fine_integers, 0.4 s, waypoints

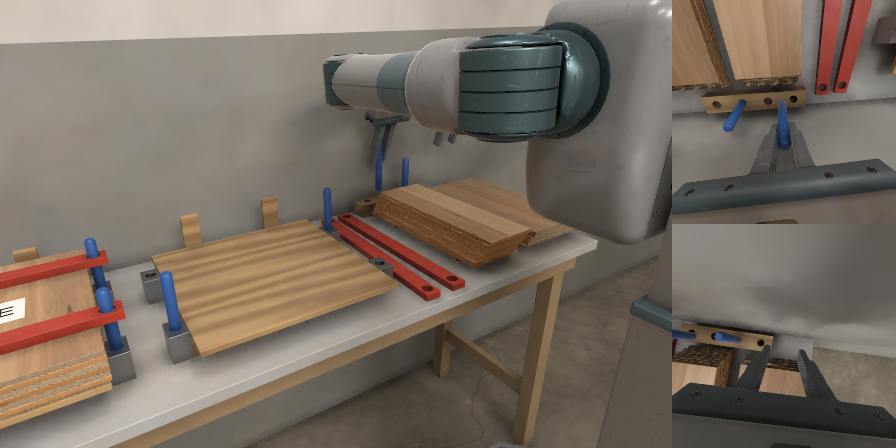R 766 -331 190, 32 0 -95, 0 -100 0, 50. L 780 -86 172, 32 3 -95, -9 100 0, 19. Base. Camera -303 685 524, 80 -46 -39, -51 -86 -2
76582,-33126,18984,-30971,-65,-5025,5039,77977,-8556,17218,-1215,28132,227,1940,0,0,0

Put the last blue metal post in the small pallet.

77618,-20631,19117,-31008,-64,-5021,5039,74598,7991,17355,-6180,27614,954,0,3,-6,-2
